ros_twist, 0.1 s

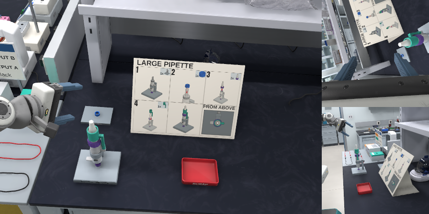R 484 -108 385, 77 -39 -51, -48 18 -86, 81. Camera -37 -391 977, 68 7 -73, 16 -98 6

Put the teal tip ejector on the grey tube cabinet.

twist: {linear: {x: 0.009, y: -0.006, z: -0.052}, angular: {x: 1.11, y: -0.34, z: -0.71}}
gripper: {position: 0.077}
